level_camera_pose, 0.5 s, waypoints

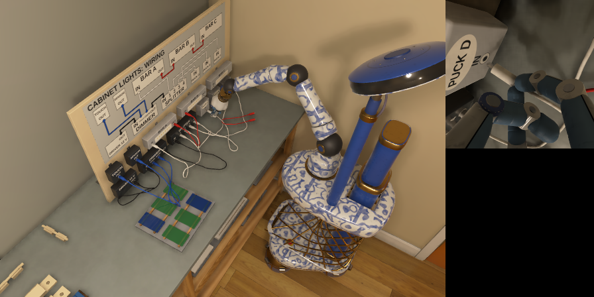R -56 1311 1389, -36 91 23, 75 42 -51, 12, tips 0 28 101, 7 -1 142, -7 -1 142. Base. Camera 1360, 0 76 65, 100 0 0
R486828597464591523575542449012t500500500i500500500m500500500 B500500500

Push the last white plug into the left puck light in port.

R483829599466591522575541448013i485498492m514499491
